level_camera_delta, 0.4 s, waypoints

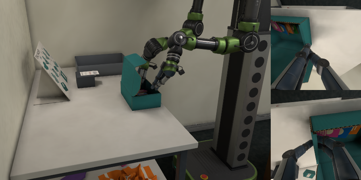R 16 513 1389, -29 93 -21, 30 -12 -95, 3, tips 0 -13 144, 12 7 146, -12 7 146. L 104 435 1101, -44 89 11, 18 21 -96, 0, tips 0 -20 143, 12 -23 158, -12 -23 158. Base. Camera 1375, 0 38 93, 100 0 0

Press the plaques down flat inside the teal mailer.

R501500500500500500497t500525486i500478488m500475486 L467539589498499497500t500484486i500509499m500511499 B500500500
